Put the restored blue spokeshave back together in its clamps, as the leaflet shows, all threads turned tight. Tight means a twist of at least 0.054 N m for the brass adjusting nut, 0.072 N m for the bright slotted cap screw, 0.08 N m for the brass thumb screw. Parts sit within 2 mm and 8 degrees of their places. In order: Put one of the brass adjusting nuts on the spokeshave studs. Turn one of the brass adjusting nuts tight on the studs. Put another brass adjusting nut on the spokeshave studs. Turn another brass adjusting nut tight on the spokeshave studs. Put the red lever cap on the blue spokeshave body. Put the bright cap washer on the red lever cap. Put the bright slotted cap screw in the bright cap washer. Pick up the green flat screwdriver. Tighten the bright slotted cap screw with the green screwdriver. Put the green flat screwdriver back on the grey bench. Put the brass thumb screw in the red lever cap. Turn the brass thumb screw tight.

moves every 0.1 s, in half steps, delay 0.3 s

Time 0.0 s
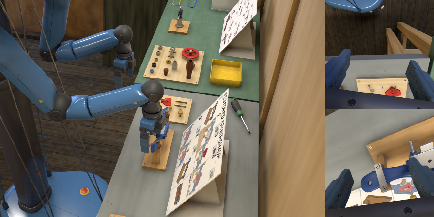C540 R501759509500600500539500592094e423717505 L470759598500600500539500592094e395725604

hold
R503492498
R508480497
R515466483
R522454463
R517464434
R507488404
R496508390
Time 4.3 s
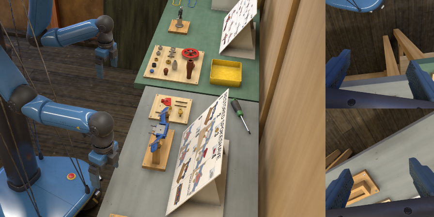C540 R464759468500600500549500587094e395711506 L450759617500600500550500587094e375725631

L574522471500516500481
L593524463500520500500
L601524457500522500482
L604524455500522500500
L604522455499524498488
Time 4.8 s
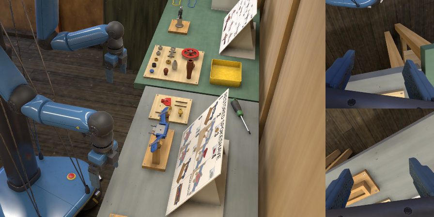C540 R464759468500600500549500587094e395711506 L461763612500600500557500583081e387728629

L604520458499524498500
L604520458499522498487
L604522455499522498500
L603522456499522498491
L595520459499522498500
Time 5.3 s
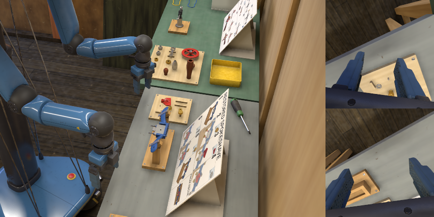C540 R464759467500600500549500587094e395711506 L493771598499600501575500566044e415728622

L581516465500518497497
L559512475500512497500
L535506486499508498500
L515502496
hold
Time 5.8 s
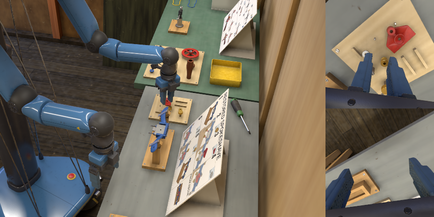C540 R464759467500600500549500587094e395711506 L518776587499600501586500551026e441718613

hold
hold
L500508500
L498516501
L498522501
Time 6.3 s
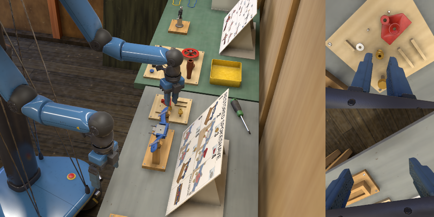C540 R464759468500600500549500587094e395711506 L521777586500600500587500548026e445716611

L498524501
L498520501
L500514500
L500508500
hold
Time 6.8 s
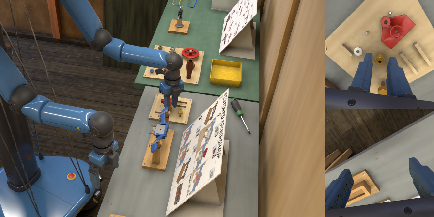C540 R464759467500600500549500587094e395711506 L521782586500600500587500549026e445716611

hold
L498498501500500500484
hold
L500500500
hold
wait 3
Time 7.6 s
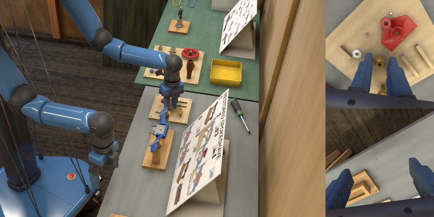C540 R464759467500600500549500587094e395711506 L521784586500600500587500549026e446715611

L500498500500500500495
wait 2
L497500500
hold
L500498500
L500488500
L500476500500502497500
L499466498499514488500
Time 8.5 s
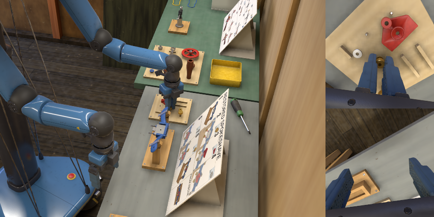C540 R464759467500600500549500587094e395711506 L521784586500600500587500549014e445716611

L494462492497526477500
L477466480499540463500
L461472467502550450500
L455476454507552444500
L457480447512550443500
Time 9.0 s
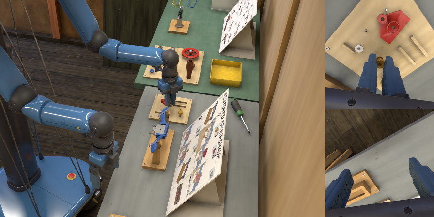C540 R464759467500600500549500587094e395711506 L521777585509600498592492539014e439719612

L463486443516550442500
L467488437520548441500
L467490434526544442500
L469490433530538441500
L470490435532534440500
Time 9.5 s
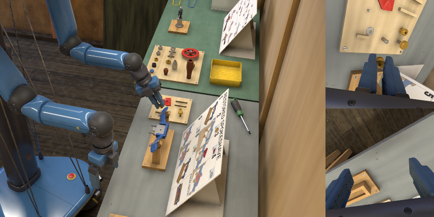C540 R464759467500600500549500587094e395711506 L510771574550586492586449497014e410728620

L469490433533530441500
L470490435537524443500
L474488437538520445500
L479486437538516445500
L485484438538510448500
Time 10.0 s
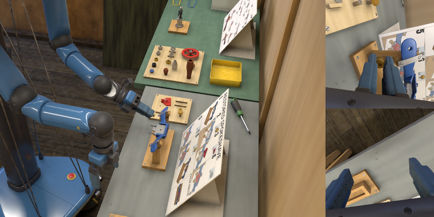C540 R464759468500600500549500587094e395711506 L500768555588546484532420449014e400729626

L488484449531506458500
L494486466519502473500
L498492484509502485500
L499496496
hold
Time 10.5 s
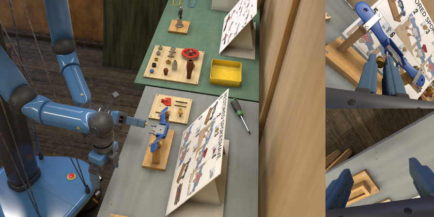C540 R464759467500600500549500587094e395711506 L495764538598505481488439422014e406728615

hold
hold
hold
L500500500500498500500
L504498502
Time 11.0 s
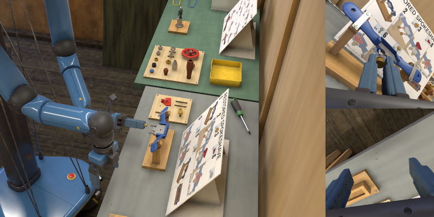C540 R464759468500600500549500587094e395711506 L494763536598500480483443420014e407728612

L508496501
L510498503
L510498500
L509498498
L510500497
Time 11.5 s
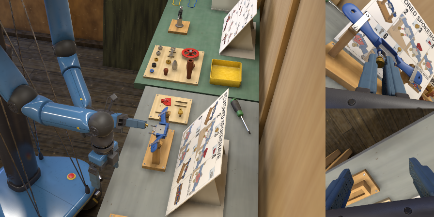C540 R464759467500600500549500587094e395711506 L496763536598500481484443420014e407727612

L510500497
L509498498
L509498498
L510498500
L510500500
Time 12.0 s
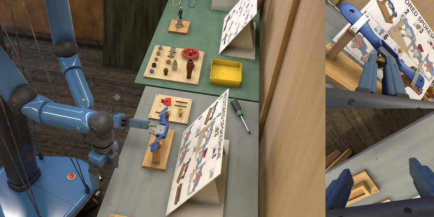C540 R464759467500600500549500587094e395711506 L498763535598500481484443420014e408727610

L509500498
L509500498
L507498499
hold
L500500500
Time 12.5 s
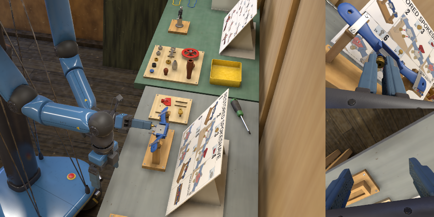C540 R464759467500600500549500587094e395711506 L501763535598500481484443420014e410727609

hold
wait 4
L500498503545500493500
L500498503591498483500
L501498502602498479500
L500498500604500480500
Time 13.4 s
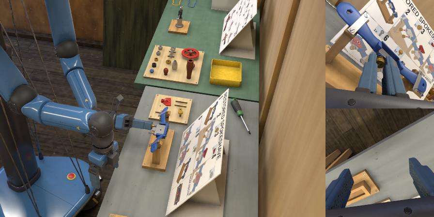C540 R464759467500600500549500587094e395711506 L501763535598500481484443420014e410727608

L500498500604500480500
L500498500604500480500
L500498500604500480500
L500498500604500480500
L500498500605500479500
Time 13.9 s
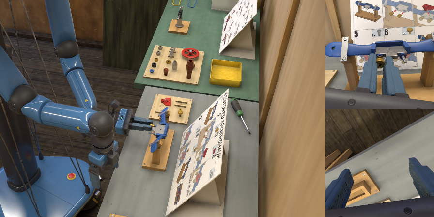C540 R464759467500600500549500587094e395711506 L501763535598499481482534408014e410727608

L500498500605500479500
L500500500604500480500
L500500500598500483510
L500500500560500489507
L500500500519500495500
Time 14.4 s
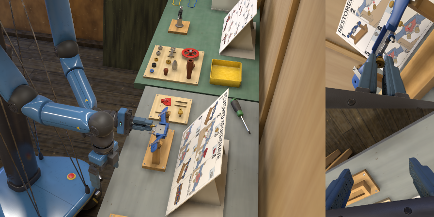C540 R464759467500600500549500587094e395711506 L502763535598499480497598481014e410727609

hold
L500498500491500502500
L500498500453500508500
L498500501414500516500
L498500501396500520500
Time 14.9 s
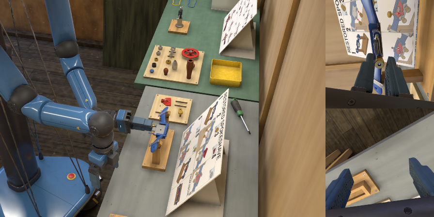C540 R464759467500600500549500587094e395711506 L502763535598499480506596528021e410727609

L500500500392500520500
L500498500392500520500
L500498500392500520500
L500500500393500519500
L500500500393500519500
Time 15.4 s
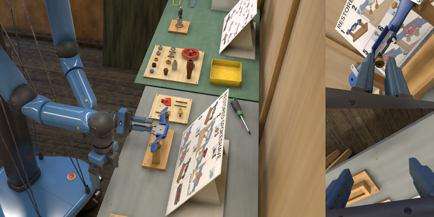C540 R464759467500600500549500587094e395711506 L502763535598500480491588453021e410727609

L498500501391500519500
L498500501392500520500
L500498500392500520500
L500500500392500520500
L500500500393500519500
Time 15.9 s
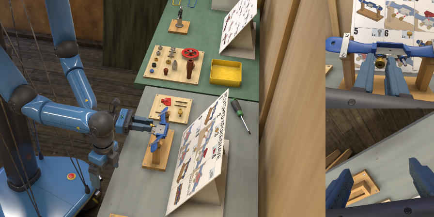C540 R464759467500600500549500587094e395711506 L502763535598499481481512403021e410727608

L500500500393500519500
L500498500392500520500
L500500500392500520500
L500500500392500520500
L500498500392500520500
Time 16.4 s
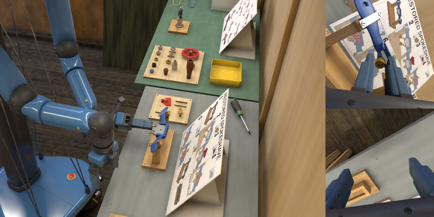C540 R464759467500600500549500587094e395711506 L502763535598500481488420442021e410727608

L498500501393500519500
L498500501393500519500
L500498500392500520500
L500500500392500520500
L500500500392500520500
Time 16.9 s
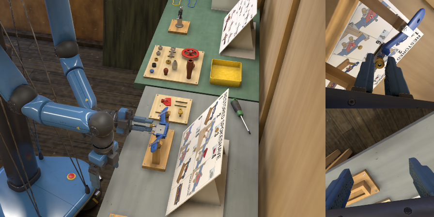C540 R464759467500600500549500587094e395711506 L502763535598500481510414550021e410727609

L500498500393500519500
L500498500393500519500
L500500500392500520500
L500500500391500519500
L500500500399500517500
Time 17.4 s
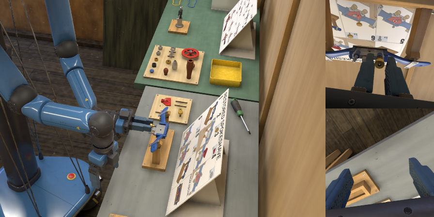C540 R464759467500600500549500587094e395711506 L502763535598500480520502598021e410727609

L500498500440502511500
L498498501480500503500
L498500501
hold
L500500500500500500489
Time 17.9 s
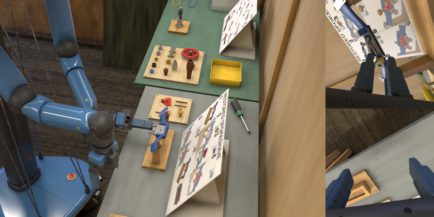C540 R464759467500600500549500587094e395711506 L502763535598500480512580559021e410727609

hold
hold
hold
hold
hold
L500500500509500498494
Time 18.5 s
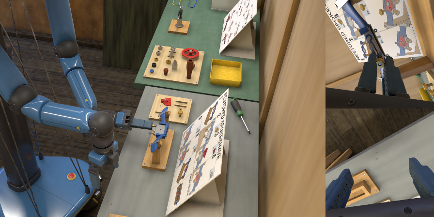C540 R464759467500600500549500587094e395711506 L502763535598500480512581558015e410727609

L500500500547500492504
L500500500587500485500
L500500500605500482500
L500500500608500480500
L500500500608500480500
L500500500607500481500
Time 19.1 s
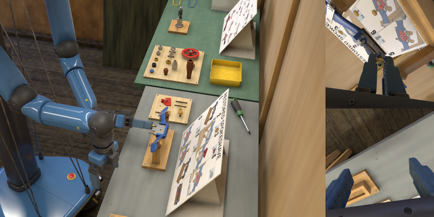C540 R464759467500600500549500587094e395711506 L502763535598500480516563576014e410727609

L500500500607500481500
L500500500608500480500
L500500500608500480500
L501500502608498480500
L501500502607498481500
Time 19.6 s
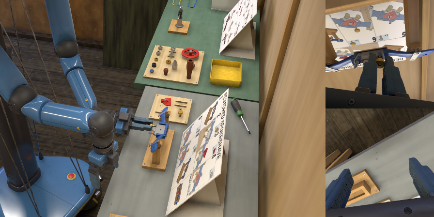C540 R464759467500600500549500587094e395711506 L502763535598500480518454587014e410727609

L500500500607500481500
L500500500608500480500
L500500500608500480500
L500500500608500480500
L500500500608500480500
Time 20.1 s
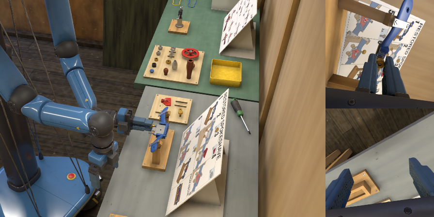C540 R464759467500600500549500587094e395711506 L502763535598500481501400504014e410727609

L501500502608500480500
L501500502608500480500
L500500500608500480500
L500500500607500481500
L500500500607500481500
